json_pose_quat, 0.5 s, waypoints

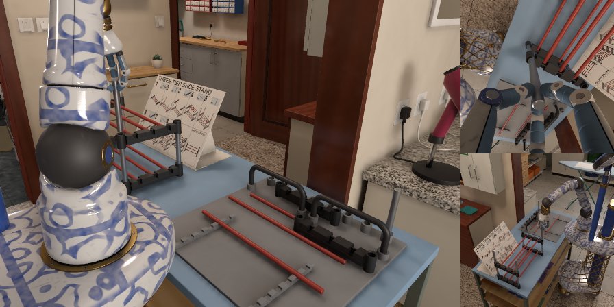R 310 396 1142, 13 0 -99, 99 0 13, 9, tips 0 -12 145, 10 7 145, -12 7 145. Base. Camera -104 -541 1366, 62 68 -40, 75 -67 2
{"arm": {"position": [0.310, 0.396, 1.142], "rotation": [0.047, 0.706, 0.705, 0.047], "gripper": 0.009, "thumb": [0.000, -0.012, 0.145], "index": [0.010, 0.007, 0.145], "middle": [-0.012, 0.007, 0.145]}, "base": [0.000, 0.000, 0.000]}

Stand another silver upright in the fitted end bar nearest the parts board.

{"arm": {"position": [0.311, 0.395, 1.128], "gripper": 0.015, "thumb": [0.000, 0.009, 0.132], "index": [-0.017, -0.008, 0.125], "middle": [0.014, -0.010, 0.125]}}
